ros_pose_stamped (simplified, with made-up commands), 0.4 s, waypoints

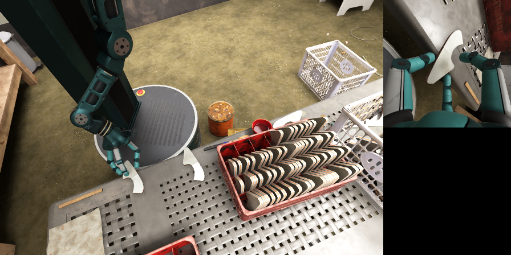R 49 -309 21, 35 -65 -67, -60 -71 38, 56, tips 0 -36 153, 31 18 153, -31 18 152. Camera 396 -575 697, -16 56 -81, 99 13 -10
pose: {position: {x: 0.0486, y: -0.3093, z: 0.0211}, orientation: {x: 0.881, y: -0.245, z: 0.281, w: 0.292}}
gripper: {position: 0.0555}
thumb: {thumb_x: 0.0000, thumb_y: -0.0361, thumb_z: 0.1525}
index: {index_x: 0.0313, index_y: 0.0181, index_z: 0.1525}
middle: {middle_x: -0.0311, middle_y: 0.0179, middle_z: 0.1523}

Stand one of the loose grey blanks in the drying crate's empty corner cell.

pose: {position: {x: 0.0486, y: -0.3093, z: 0.0201}, orientation: {x: 0.882, y: -0.241, z: 0.282, w: 0.291}}
gripper: {position: 0.0283}
thumb: {thumb_x: 0.0000, thumb_y: -0.0209, thumb_z: 0.1526}
index: {index_x: 0.0181, index_y: 0.0108, index_z: 0.1525}
middle: {middle_x: -0.0191, middle_y: 0.0108, middle_z: 0.1523}
